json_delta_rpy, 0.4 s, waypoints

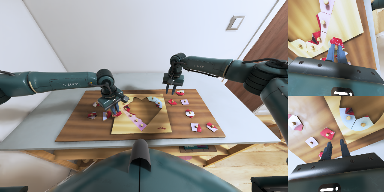R 565 -182 88, 0 1 -100, 27 96 1, 27. L 433 142 77, 0 1 -100, -74 67 1, 11. Base. Camera 111 -2 501, 71 -2 -70, -3 -100 0

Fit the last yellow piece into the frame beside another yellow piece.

{"right": {"position": {"x": 49.4, "y": -81.8, "z": -1.0}, "rotation": {"roll": -0.3, "pitch": -0.1, "yaw": -20.5}}, "left": {"position": {"x": 91.2, "y": -81.1, "z": -0.2}, "rotation": {"roll": -0.1, "pitch": 0.0, "yaw": -16.2}, "grip": 0.00}, "base": {"forward": -0.1, "left": 0.0, "turn_left": 0.0}}
